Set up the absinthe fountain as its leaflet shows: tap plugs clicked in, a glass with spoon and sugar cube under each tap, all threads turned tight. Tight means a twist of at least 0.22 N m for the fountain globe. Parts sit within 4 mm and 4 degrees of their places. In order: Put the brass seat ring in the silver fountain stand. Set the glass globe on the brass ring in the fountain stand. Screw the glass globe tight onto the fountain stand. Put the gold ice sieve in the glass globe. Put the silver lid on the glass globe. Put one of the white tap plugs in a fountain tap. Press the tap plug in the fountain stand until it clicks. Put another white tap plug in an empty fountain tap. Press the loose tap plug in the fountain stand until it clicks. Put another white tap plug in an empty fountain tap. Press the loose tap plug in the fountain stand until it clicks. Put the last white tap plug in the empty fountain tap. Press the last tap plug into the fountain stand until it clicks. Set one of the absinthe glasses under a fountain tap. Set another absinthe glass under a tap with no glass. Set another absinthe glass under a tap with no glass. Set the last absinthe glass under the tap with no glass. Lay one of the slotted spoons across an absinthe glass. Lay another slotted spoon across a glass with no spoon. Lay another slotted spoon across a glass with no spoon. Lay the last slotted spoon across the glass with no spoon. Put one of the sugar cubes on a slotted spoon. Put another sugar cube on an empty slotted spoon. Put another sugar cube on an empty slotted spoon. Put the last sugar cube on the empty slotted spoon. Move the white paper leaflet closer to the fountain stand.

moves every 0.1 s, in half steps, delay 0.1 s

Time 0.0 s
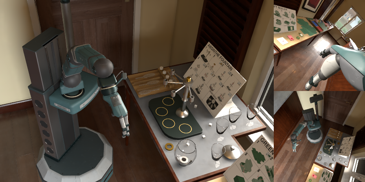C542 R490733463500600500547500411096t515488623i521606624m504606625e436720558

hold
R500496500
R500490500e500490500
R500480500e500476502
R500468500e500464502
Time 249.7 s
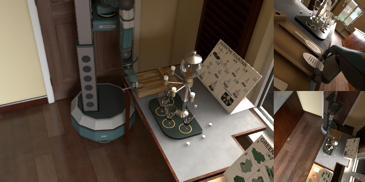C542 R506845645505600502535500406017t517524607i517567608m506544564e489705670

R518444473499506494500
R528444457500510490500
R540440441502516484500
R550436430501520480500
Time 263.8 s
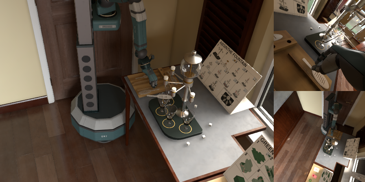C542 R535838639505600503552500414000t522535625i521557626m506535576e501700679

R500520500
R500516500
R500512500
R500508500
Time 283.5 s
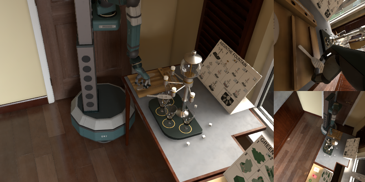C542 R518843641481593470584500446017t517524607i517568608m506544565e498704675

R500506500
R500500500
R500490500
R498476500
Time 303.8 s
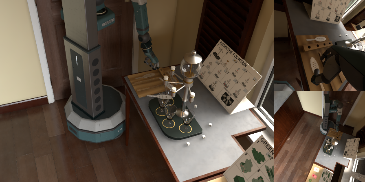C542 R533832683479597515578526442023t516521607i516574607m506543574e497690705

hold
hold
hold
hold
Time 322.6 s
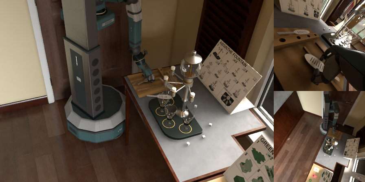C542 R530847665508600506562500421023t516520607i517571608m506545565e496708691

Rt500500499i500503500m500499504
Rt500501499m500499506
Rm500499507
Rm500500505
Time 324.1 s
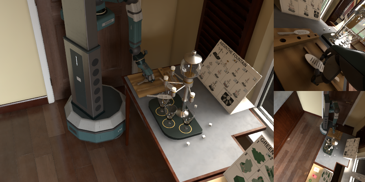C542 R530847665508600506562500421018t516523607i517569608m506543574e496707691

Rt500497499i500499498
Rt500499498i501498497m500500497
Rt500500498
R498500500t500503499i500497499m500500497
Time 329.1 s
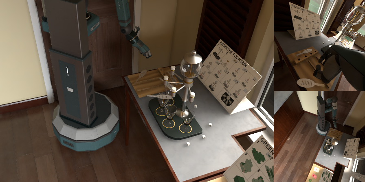C542 R525809682523596518569497428002t517534606i518560608m506543574e467676701

hold
hold
hold
R498512498496496503500t499487500i498512500 B500500500
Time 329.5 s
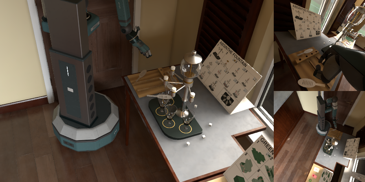C542 R525809682523596518570497428002t517534606i518560608m506543574e468676701

R496526499493492505500t498484501i498516500
R494540499491488507500
R493552497490484512500t499493500
R491564497486478514500
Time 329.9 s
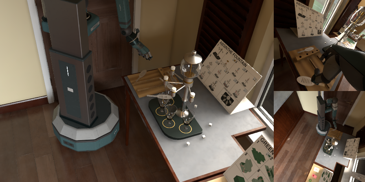C542 R524814682519597516574497433023t516520607i516574608m506543574e471680700

R488570498484476515500
R490568498484476513500
R491562497486478512500
R491550497489482510500
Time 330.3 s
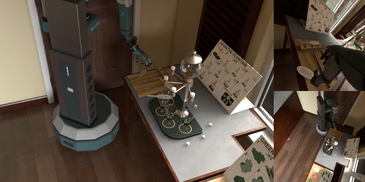C542 R521829681507600506585498447027t516518607i516576608m506543574e478691696

R494536499493488507500
R496520499497494505500
hold
R500500500
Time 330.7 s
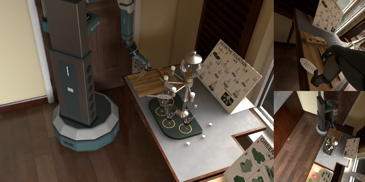C542 R520837680500600501590500456027t516518607i516576608m506543574e482697694

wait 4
R500498502
hold
hold
hold
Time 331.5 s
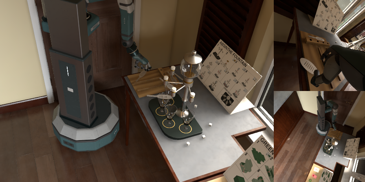C542 R520837680500600501590500456027t516518607i516576608m506543574e482697694

R500512500
R500522500
R500530500
R500534500
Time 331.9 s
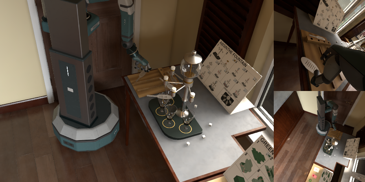C542 R520841680500600501590500456027t516518607i516576608m506543574e483699694

R500532500
R500524500
R500518500
R498514500
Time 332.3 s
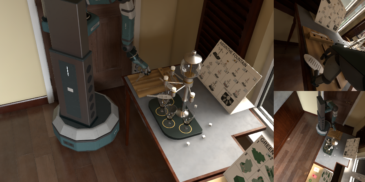C542 R520847680500600501590500456027t516518607i516576608m506543574e485706692

R498510500
R500506500
hold
R500502500
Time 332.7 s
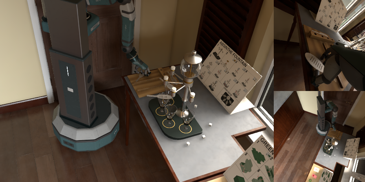C542 R520849680500600501590500456026t516518607i516575607m506543574e486708692

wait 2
R500502500500498500500t501505500i500495501
hold
R500502500500500500500
Ri501495500
Rt500501500i500495500
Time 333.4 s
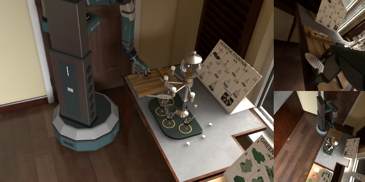C542 R520849680501600501590500456020t517522607i517571608m506543574e486708692

Rt500498500i501495500
Rt500496500i501495500
Rt500502499i500499499
Rt500504499i500498499m500501498
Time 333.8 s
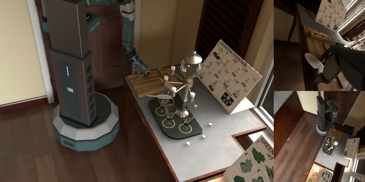C542 R520849680501600501590500456019t517521607i518566607m506543574e486708692

Rt500506499m500500497
Ri500496499m500500497
Ri501495498m500500497
Rt500504498i501494498m500500497
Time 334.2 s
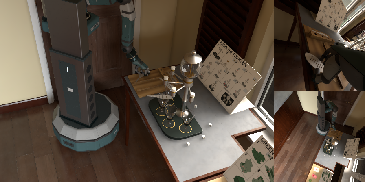C542 R520849680500600501590500456017t517523607i517568607m506543571e486708692

R500502500
Rt500505498i501492497m500500497
hold
Rt500507498i501491497m500501498
hold
Rt501508497i502490496m500501498
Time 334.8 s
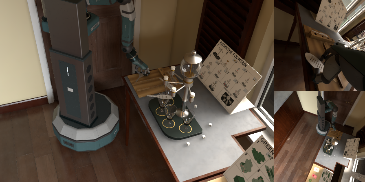C542 R520849680500600501590500456018t517523607i517568608m506544566e486708692

hold
R500500500m500501497
R500496500
R502492500
R502484500
R500478500
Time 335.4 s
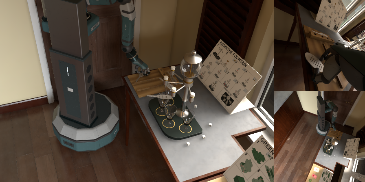C542 R520848680500600501590500456018t517523607i518568608m506545563e486707692

R503474491
R509470476500504500500
R512466462500506500500
R515464453500508500500
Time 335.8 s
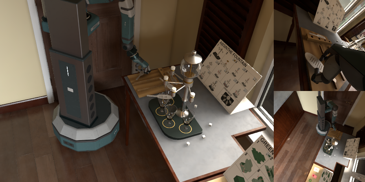C542 R521842678501600501589500455018t517523607i518568608m506545563e484702692

R514468457500508500500
R510474470
R506482483500502500500
R503488491
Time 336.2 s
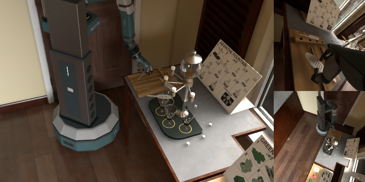C542 R524836670500600501587500450018t517523607i518568608m506545563e480697690

R499494496t499509496
hold
R500498500500500500500
hold
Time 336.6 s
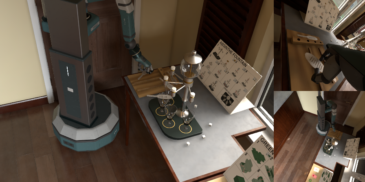C542 R524834669500600501587500450018t517524607i517568608m506545563e479696690

hold
R491488505503508495500
R481476511509516491500
R476468514510520488500
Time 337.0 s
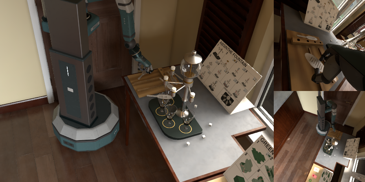C542 R523833669502600502585499448018t516524607i518568608m506545563e478695690

R476470514510520488500
R485482510507512491500
hold
hold
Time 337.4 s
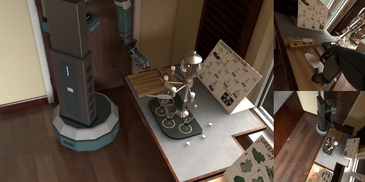C542 R519827672511599508578497437018t516524607i518568608m506545563e475690691

hold
hold
B498500501
B494500503
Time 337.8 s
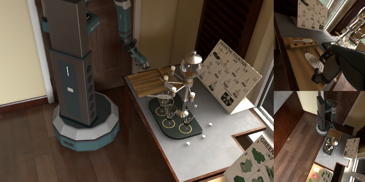C542 R519827672511599508578497437018t516524607i518568608m506545563e475690691

B490500506
B486500508
B482500510
B478500513
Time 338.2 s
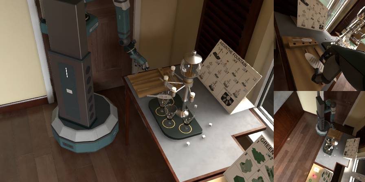C542 R518827670510599508579497438018t516524607i518568608m506545563e474690689

B474500515
B470499517
B467499519
B463499519
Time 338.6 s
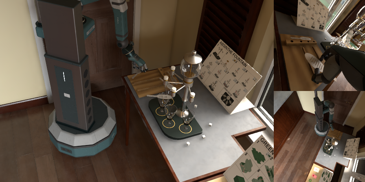C542 R515827664510599508582497443018t516524607i518568608m506545563e471690681

B459499521
B456499524
B453499525
B450499527
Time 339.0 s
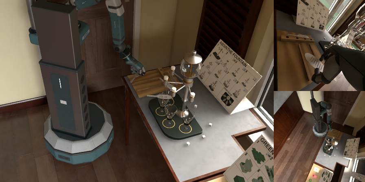C542 R511827655510599509585497448018t516524607i518568608m506545563e466690669

B446499530
B444498531
B441498533
B439498532
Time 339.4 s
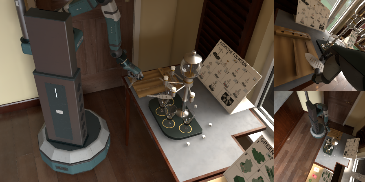C542 R507827642509599510590497456018t516524607i518568608m506545563e461690653

B437498533
B434498535
B433498537
B431497538
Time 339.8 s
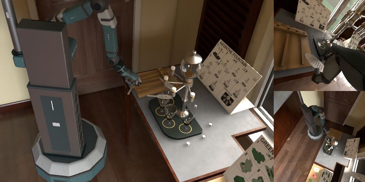C542 R504827627508599511594496466018t516524607i518568608m506545563e457690633

B429497539
B428497538
R500500500 B427497539
B426497539
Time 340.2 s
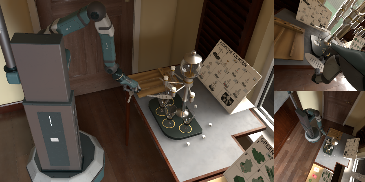C542 R502827610506599512597497478018t516524607i518568608m506545563e455690611

B425497539
B425497540
B425497541
B426497540
